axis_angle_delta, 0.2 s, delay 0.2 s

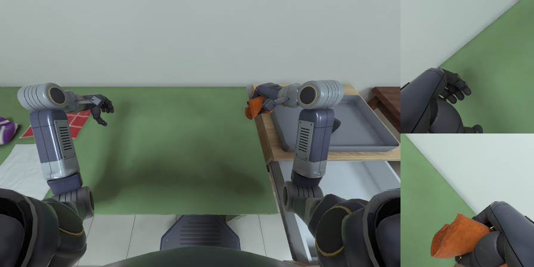R 517 -213 977, 17 6 -98, 93 34 18, 13, tips 13 26 125, 21 55 126, 4 53 126, -13 49 122, -28 49 109. L 507 375 932, 0 -1 -100, -100 0 0, 52, tips 15 -14 124, 21 -80 125, 4 -80 125, -13 -81 122, -27 -83 109. Base. Head 0 56. Camera 104 2 1411, 56 0 -83, 0 -100 0

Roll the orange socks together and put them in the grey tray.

right position: 0.1 -0.1 0.0; rotation: 0.54 -0.02 -0.84 0.1; gripper: 0.0; thumb: 0.1 0.8 -0.1; index: 0.0 -0.4 -0.2; middle: 0.0 -0.3 -0.1; ring: 0.0 -0.2 -0.1; little: 0.0 0.0 0.0
left position: 0.1 -0.1 0.0; rotation: 0.88 0.22 -0.42 0.1; gripper: 5.2; thumb: 0.0 0.0 0.0; index: 0.0 -0.1 -0.1; middle: 0.0 0.0 -0.1; ring: 0.0 0.0 0.0; little: 0.0 0.0 0.0
base: 0.0 0.0 0.0
